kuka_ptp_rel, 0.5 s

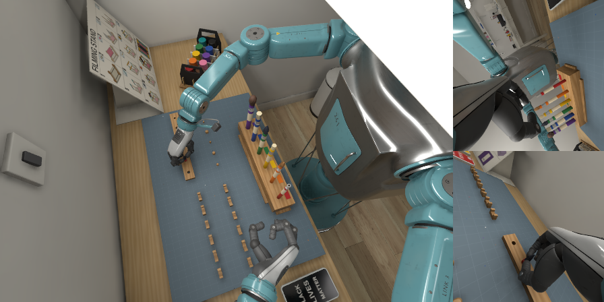R joints 97 15 -93 63 86 -44 7, 672 -14 29, -2 7 -100, 75 67 4, 2, tips 17 33 106, 18 57 108, 7 43 74. L joints 91 61 -74 81 -20 106 11, 453 242 203, 7 -95 -31, 100 7 0, 12, tips 17 -28 107, 18 -66 107, 6 -43 74. Torso joints 192. Base. Camera 560 313 717, -5 -45 -89, -99 11 0

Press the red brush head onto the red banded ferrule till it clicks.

R: PTP_REL {A1 1.96, A2 0.83, A3 0.73, A4 2.24, A5 -0.09, A6 -2.04, A7 1.66}
R: GRIP(0.0)
R: SET_thumb({thumb_x 1.5, thumb_y 10.1, thumb_z -4.5})
R: SET_index({index_x 2.9, index_y -9.9, index_z -5.1})
R: SET_middle({middle_x 0.1, middle_y 0.0, middle_z -6.0})
L: PTP_REL {A1 0.00, A2 0.08, A3 0.01, A4 0.13, A5 0.01, A6 -0.05, A7 0.02}
L: GRIP(11.3)
